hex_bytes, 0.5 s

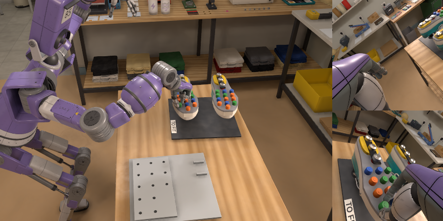R 47 751 1041, 1 100 0, 68 -1 74, 6, tips 15 32 124, 17 61 126, 6 45 63, -10 43 56. L -222 554 1521, 0 100 0, -100 0 -10, 96, tips 15 12 123, 21 -106 124, 4 -106 125, -13 -107 122. Base. Camera 911, -1 60 80, 100 1 0

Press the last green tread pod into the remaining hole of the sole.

9D57A84DC81A8167EDC478007428087F28B78048007F983D8007F1844800800800800800800000800800800800800800800800800800800800800800800
